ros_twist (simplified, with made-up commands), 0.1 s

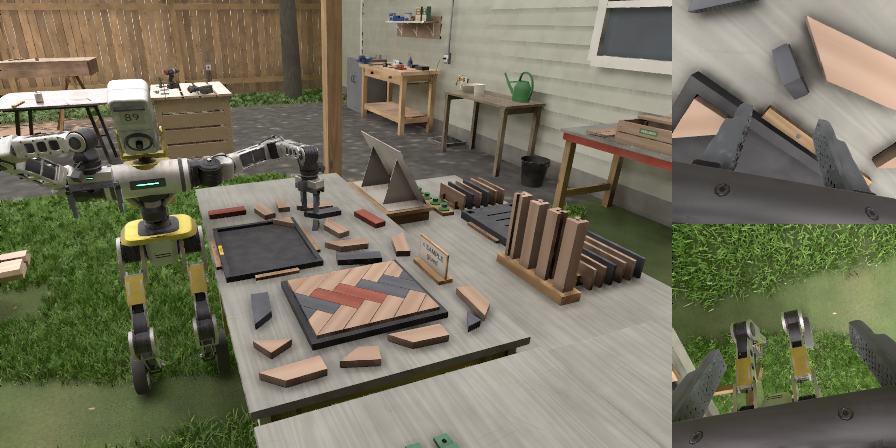R 381 -131 238, 0 0 -100, 0 -100 0, 110. L 235 557 90, -1 0 -100, 90 43 -1, 55. Base. Camera 1791 87 749, -86 32 -41, 35 94 -1

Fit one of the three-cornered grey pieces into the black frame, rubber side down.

right_twist: {linear: {x: 0.000, y: 0.000, z: 0.000}, angular: {x: 0.00, y: 0.00, z: 0.00}}
right_gripper: {position: 0.110}
left_twist: {linear: {x: -0.025, y: 0.052, z: -0.060}, angular: {x: -0.01, y: 0.00, z: 1.36}}
left_gripper: {position: 0.038}
cmd_vel: {linear: {x: 0.000, y: 0.000}, angular: {z: 0.00}}
